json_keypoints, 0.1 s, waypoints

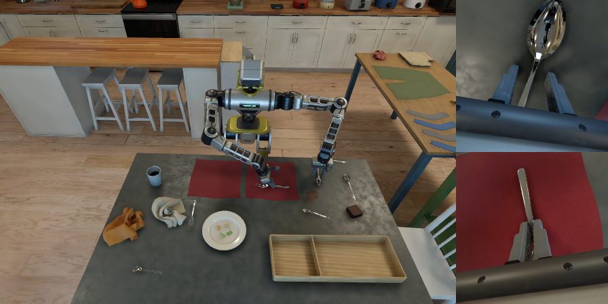R 429 156 20, 0 50 -87, 100 1 1, 7. L 323 431 15, 0 0 -100, -9 -100 0, 40. Base. Camera 1450 -19 1210, -73 -6 -68, -7 100 -1
{"right": {"points": [429.0, 95.4, 123.9, 415.6, 155.4, 19.9, 442.3, 155.7, 20.1]}, "left": {"points": [323.1, 431.3, 134.7, 320.5, 401.4, 14.6, 326.1, 461.4, 14.7]}, "base": [0.0, 0.0, 0.000]}

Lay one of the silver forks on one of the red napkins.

{"right": {"points": [428.8, 95.4, 124.3, 408.0, 155.4, 20.3, 449.6, 155.8, 20.5]}, "left": {"points": [323.2, 431.3, 135.6, 320.9, 404.4, 15.5, 326.0, 458.4, 15.6]}, "base": [0.0, -0.1, 0.000]}
